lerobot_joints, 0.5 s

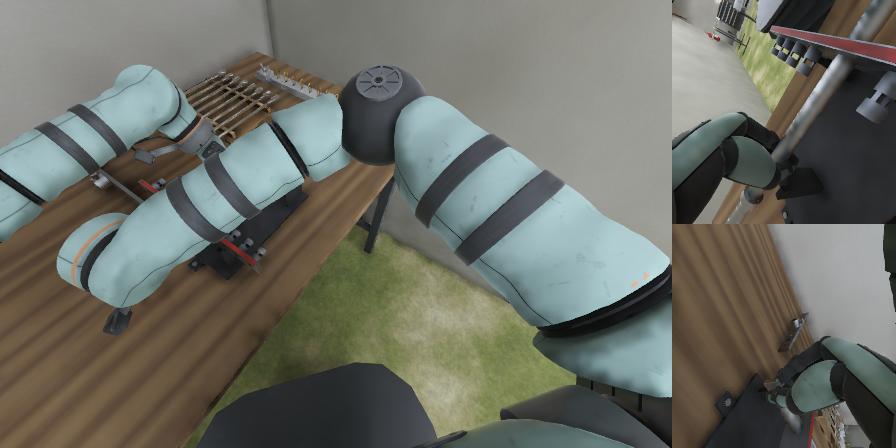R joints 108 7 -90 93 73 -89 98, 435 181 95, 27 -20 -94, 73 68 6, 0, tips 13 34 104, 17 46 105, 2 46 106. L joints 80 38 -61 70 139 -94 -71, 555 54 80, 23 -15 -96, 72 69 6, 0, tips 12 -41 101, 17 -45 105, 4 -42 103. Torso joints 201. Base. Camera 163 -19 508, 52 -18 -84, -25 -97 5
{"right_j1.pos": 108.2, "right_j2.pos": 7.2, "right_j3.pos": -89.7, "right_j4.pos": 93.0, "right_j5.pos": 72.7, "right_j6.pos": -88.9, "right_j7.pos": 97.5, "right_grip.pos": 0, "right_thumb_x.pos": 13.0, "right_thumb_y.pos": 33.5, "right_thumb_z.pos": 104.4, "right_index_x.pos": 17.3, "right_index_y.pos": 45.5, "right_index_z.pos": 105.1, "right_middle_x.pos": 2.4, "right_middle_y.pos": 45.8, "right_middle_z.pos": 105.8, "left_j1.pos": 80.3, "left_j2.pos": 37.6, "left_j3.pos": -60.8, "left_j4.pos": 69.5, "left_j5.pos": 138.9, "left_j6.pos": -94.0, "left_j7.pos": -71.3, "left_grip.pos": 0, "left_thumb_x.pos": 11.6, "left_thumb_y.pos": -41.1, "left_thumb_z.pos": 101.3, "left_index_x.pos": 17.3, "left_index_y.pos": -44.7, "left_index_z.pos": 104.5, "left_middle_x.pos": 3.6, "left_middle_y.pos": -41.8, "left_middle_z.pos": 102.7, "t1.pos": 201.4, "forward.pos": 0.0, "left.pos": 0.0, "turn_left.pos": 0.0}

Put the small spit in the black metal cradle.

{"right_j1.pos": 106.7, "right_j2.pos": 7.0, "right_j3.pos": -90.1, "right_j4.pos": 92.5, "right_j5.pos": 71.3, "right_j6.pos": -87.5, "right_j7.pos": 97.4, "right_grip.pos": 0, "right_thumb_x.pos": 20.1, "right_thumb_y.pos": 68.8, "right_thumb_z.pos": 82.4, "right_index_x.pos": 16.1, "right_index_y.pos": 21.8, "right_index_z.pos": 91.4, "right_middle_x.pos": 3.9, "right_middle_y.pos": 34.8, "right_middle_z.pos": 99.9, "left_j1.pos": 79.6, "left_j2.pos": 36.6, "left_j3.pos": -61.2, "left_j4.pos": 67.8, "left_j5.pos": 138.8, "left_j6.pos": -94.5, "left_j7.pos": -71.9, "left_grip.pos": 0, "left_thumb_x.pos": 15.7, "left_thumb_y.pos": -67.0, "left_thumb_z.pos": 84.3, "left_index_x.pos": 16.3, "left_index_y.pos": -23.1, "left_index_z.pos": 93.2, "left_middle_x.pos": 3.7, "left_middle_y.pos": -34.8, "left_middle_z.pos": 97.7, "t1.pos": 201.7, "forward.pos": -0.1, "left.pos": 0.1, "turn_left.pos": 0.0}
